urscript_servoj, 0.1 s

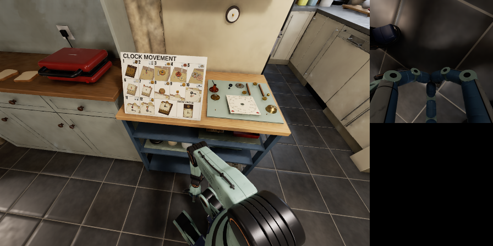R joints 18 105 66 43 21 -13, 226 -70 151, -23 26 -94, 63 -69 -35, 7, tips 0 -11 131, 10 2 132, -13 7 134. Torso joints 91. Base. Camera 59 160 1335, 51 -42 -75, -64 -77 0
servoj([0.3078, 1.8249, 1.1462, 0.7518, 0.3652, -0.2330])
rq_move(242)
set_thumb([0.000, -0.011, 0.131])
set_index([0.010, 0.002, 0.132])
set_middle([-0.013, 0.007, 0.134])
set_torso([0.091])
set_base([0.000, 0.000, 0.0000])

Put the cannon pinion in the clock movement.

servoj([0.3077, 1.8464, 1.1111, 0.7148, 0.3783, -0.1930])
rq_move(255)
set_index([0.005, 0.003, 0.130])
set_middle([-0.008, 0.004, 0.130])
set_torso([0.107])
set_base([0.000, 0.000, -0.0005])
